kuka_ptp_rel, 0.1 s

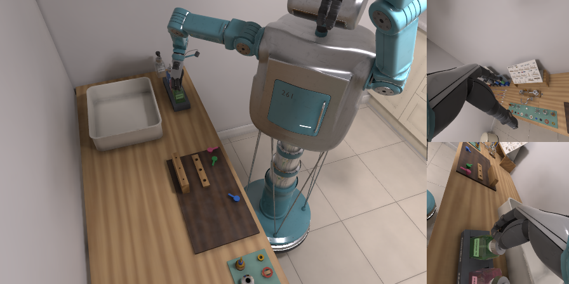R joints -14 91 -112 71 79 78 13, -34 -628 122, 1 -1 -100, 98 19 1, 0, tips 22 52 117, 24 58 124, 5 55 122. L joints 153 -8 -61 19 67 -110 27, 416 61 867, 19 0 -98, -98 0 -19, 96, tips 15 12 123, 21 -106 124, 4 -106 125. Torso joints 435. Base. Camera 1006 134 1133, -59 -31 -75, -47 88 0

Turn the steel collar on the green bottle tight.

R: PTP_REL {A1 -0.10, A2 0.15, A3 -0.06, A4 0.78, A5 1.09, A6 -0.08, A7 0.33}
R: SET_thumb({thumb_x 0.4, thumb_y 1.4, thumb_z 0.4})
R: SET_middle({middle_x -0.1, middle_y -0.9, middle_z 0.5})
L: PTP_REL {A1 -0.02, A2 0.10, A3 0.03, A4 0.25, A5 0.02, A6 -0.08, A7 0.13}
